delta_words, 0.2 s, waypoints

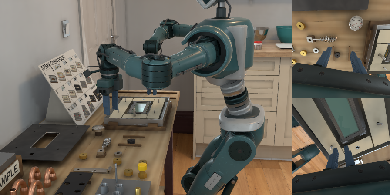R 15 467 1692, -1 100 0, -92 -1 38, 18. L -138 430 1340, 0 100 0, 39 0 92, 53. Base. Camera 558, -1 28 96, 100 2 0

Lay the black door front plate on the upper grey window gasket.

R right 0 tipaway 0 L near 1 tipaway 0 B500500482
